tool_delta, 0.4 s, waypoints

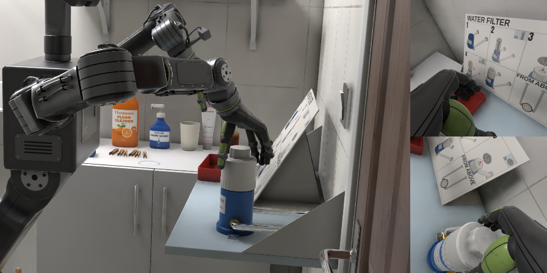R 94 336 1382, 1 100 -2, 78 1 63, 95, tips 15 -8 124, 21 102 125, 4 102 125, -12 103 122, -28 100 105. L 36 257 1666, 27 94 -22, -61 -1 -79, 73, tips 15 -3 124, 21 -91 126, 4 -91 126, -13 -91 121, -27 -91 109. Base. Camera 498, 1 20 98, 100 -5 0

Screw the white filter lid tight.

R501500500500500499486t500511500i500490500m500491500r500491500l500492504 L499500500500500500499t500499500i500500500m499500500r500500500l500498500 B500500500
